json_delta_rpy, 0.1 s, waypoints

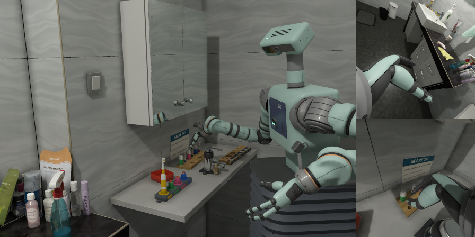R 397 -511 905, 58 0 -82, 1 -100 1, 8, tips 13 25 104, 13 55 105, 5 36 62. L 294 456 1034, 64 -68 -37, -52 -73 45, 81, tips 13 10 103, 18 -89 104, 3 -89 105. Base. Camera 510 1225 1401, -3 -98 -19, -100 3 -3

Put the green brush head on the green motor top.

{"right": {"position": {"x": -11.5, "y": -53.0, "z": -3.1}, "rotation": {"roll": -0.2, "pitch": -0.1, "yaw": -0.6}, "grip": 0.12, "thumb": {"thumb_x": 0.0, "thumb_y": -1.9, "thumb_z": 1.0}, "index": {"index_x": 0.1, "index_y": 1.2, "index_z": 0.6}, "middle": {"middle_x": -0.3, "middle_y": 0.1, "middle_z": 0.3}}, "left": {"position": {"x": 0.0, "y": -0.1, "z": 0.0}, "rotation": {"roll": 0.7, "pitch": -0.1, "yaw": 0.0}}, "base": {"forward": 0.2, "left": 0.7, "turn_left": 0.1}}
